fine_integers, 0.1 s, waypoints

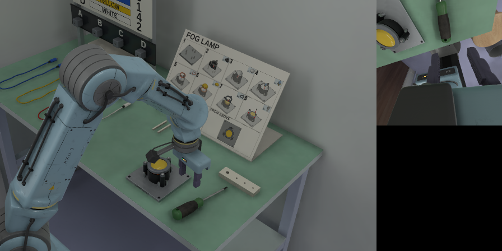R 481 -94 945, 0 -1 -100, -14 -99 1, 46. Base. Camera -241 -696 1807, 62 51 -60, 66 -75 5
48105,-9430,94530,31281,-2255,6,4639,0,0,0

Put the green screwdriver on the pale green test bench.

done
